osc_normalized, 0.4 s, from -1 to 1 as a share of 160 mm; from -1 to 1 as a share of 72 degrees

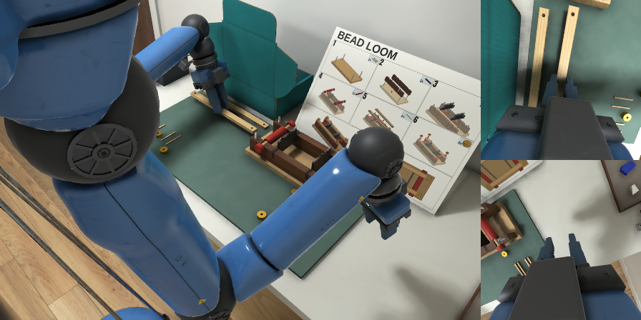R 485 -347 132, 31 -10 -94, -31 -95 0, 32. L 609 213 46, 0 -37 -93, -100 1 0, 17. Base. Camera -16 -481 734, 51 51 -69, 70 -72 -1

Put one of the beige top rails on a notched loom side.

[0.000, 0.000, 0.000, 0.000, 0.000, 0.000, 0.32, -0.045, -0.287, 0.407, -0.001, -0.018, 0.001, 0.99, 0.000, 0.000, 0.000]
